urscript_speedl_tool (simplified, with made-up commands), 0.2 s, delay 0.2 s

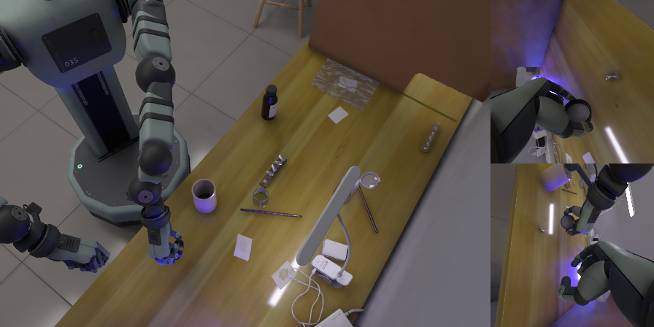R -310 848 201, 3 94 -33, 99 0 12, 12, tips 14 22 90, 14 57 91, 5 37 62, -9 34 55. L -142 917 259, 44 90 7, 21 -18 96, 29, tips 13 -10 104, 12 -65 105, 5 -38 54, -8 -36 48. Camera 985, 3 88 48, 100 -3 0

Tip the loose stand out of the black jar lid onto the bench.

right: speedl(in_tool([0.000, 0.000, 0.000, 0.00, 0.00, 0.00]), a=5)
right: rq_move(216)
right: set_thumb([0.000, 0.000, 0.000])
right: set_index([0.000, 0.000, 0.000])
right: set_middle([0.000, 0.000, 0.000])
right: set_ring([0.000, 0.000, 0.000])
left: speedl(in_tool([-0.033, 0.020, 0.011, -0.06, 0.42, -0.54]), a=5)
left: rq_move(212)
left: set_thumb([0.000, 0.000, 0.000])
left: set_index([0.000, 0.000, 0.000])
left: set_middle([0.000, 0.000, 0.000])
left: set_ring([0.000, 0.000, 0.000])
